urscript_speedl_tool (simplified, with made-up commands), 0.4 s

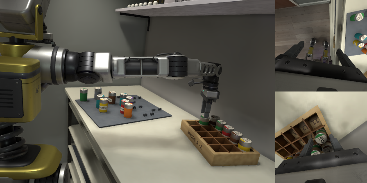R 354 341 938, 1 100 -1, 8 1 100, 55. L -459 173 1034, 0 100 0, 99 0 14, 110. Base. Camera 444, 3 27 96, 100 -10 0

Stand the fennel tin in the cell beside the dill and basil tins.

right: speedl(in_tool([0.185, 0.098, -0.095, 0.00, 0.00, -0.02]), a=5)
right: rq_move(127)
left: speedl(in_tool([0.000, 0.000, 0.000, 0.00, 0.00, 0.00]), a=5)
left: rq_move(0)
set_base([0.000, 0.000, 0.000])
